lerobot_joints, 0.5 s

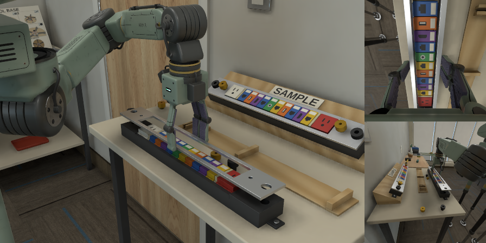R joints -42 102 67 134 -114 -97 -6, 502 -146 73, 0 0 -100, 100 0 0, 65. Torso joints 613. Base. Camera 51 -738 438, 55 73 -40, 80 -61 -2
{"j1.pos": -42.2, "j2.pos": 102.0, "j3.pos": 67.2, "j4.pos": 134.2, "j5.pos": -114.5, "j6.pos": -97.3, "j7.pos": -5.8, "grip.pos": 54, "t1.pos": 612.6, "forward.pos": 0.0, "left.pos": 0.0, "turn_left.pos": 0.0}

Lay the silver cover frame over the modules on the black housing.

{"j1.pos": -41.9, "j2.pos": 101.0, "j3.pos": 69.9, "j4.pos": 135.3, "j5.pos": -112.0, "j6.pos": -96.5, "j7.pos": -6.3, "grip.pos": 46, "t1.pos": 612.6, "forward.pos": 0.0, "left.pos": 0.0, "turn_left.pos": 0.0}
